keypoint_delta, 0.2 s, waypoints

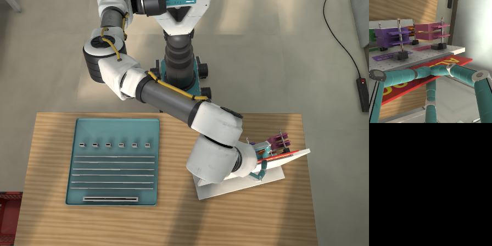R 219 762 134, 58 80 15, 78 -49 -39, 0, tips 0 -4 199, 5 2 199, -8 5 200. Base. Camera 1139, 0 95 30, 100 0 0

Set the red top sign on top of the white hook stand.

R493513499497501507515487497t500515494i483490491m519487491 B500500500
